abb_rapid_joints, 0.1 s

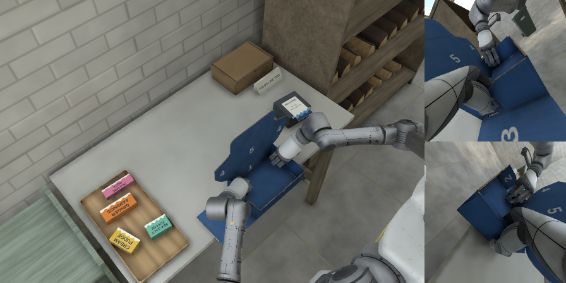R joints 34 42 -44 117 51 -67 -33, 596 -126 828, 37 -11 -92, 5 99 -10, 5, tips 19 49 131, 25 69 134, 7 70 133, -11 73 130. L joints 28 42 -38 111 72 -50 -34, 593 96 817, 19 -27 -94, -20 93 -31, 0, tips 19 -49 131, 25 -63 136, 6 -62 133, -11 -58 131. Torso joints 707. Base. Camera 81 634 2173, 46 -37 -81, -67 -74 -4
T_ROB_R: MoveAbsJ [33.5,41.6,-43.9,117.2,51.5,-67.2,-32.8], vmax, fine, tool0;
T_ROB_R: g_MoveTo 4.5;
T_ROB_R: Set_thumb [18.6,48.8,130.5];
T_ROB_R: Set_index [24.9,69.0,134.3];
T_ROB_R: Set_middle [6.6,70.1,132.8];
T_ROB_R: Set_ring [-10.8,72.5,130.5];
T_ROB_L: MoveAbsJ [28.5,41.5,-37.6,110.6,72.3,-50.4,-33.8], vmax, fine, tool0;
T_ROB_L: g_MoveTo 0.0;
T_ROB_L: Set_thumb [18.5,-48.6,130.8];
T_ROB_L: Set_index [24.5,-63.2,136.2];
T_ROB_L: Set_middle [6.0,-62.1,133.4];
T_ROB_L: Set_ring [-11.1,-57.7,131.0];
Set_torso [707.2];
Set_base [0.0,0.0,0.0];

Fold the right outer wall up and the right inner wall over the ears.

T_ROB_R: MoveAbsJ [30.9,41.5,-43.9,119.0,46.7,-63.5,-34.0], vmax, fine, tool0;
T_ROB_R: g_MoveTo 0.0;
T_ROB_R: Set_thumb [16.1,67.3,121.0];
T_ROB_R: Set_index [23.9,64.0,132.8];
T_ROB_R: Set_ring [-10.8,70.8,130.0];
T_ROB_L: MoveAbsJ [28.2,41.1,-38.0,109.8,72.5,-50.1,-34.6], vmax, fine, tool0;
T_ROB_L: Set_thumb [17.9,-55.4,128.6];
T_ROB_L: Set_index [22.9,-50.5,131.8];
T_ROB_L: Set_middle [6.0,-61.6,133.2];
T_ROB_L: Set_ring [-11.1,-55.6,130.5];
Set_torso [706.4];
Set_base [-0.1,0.0,0.0];
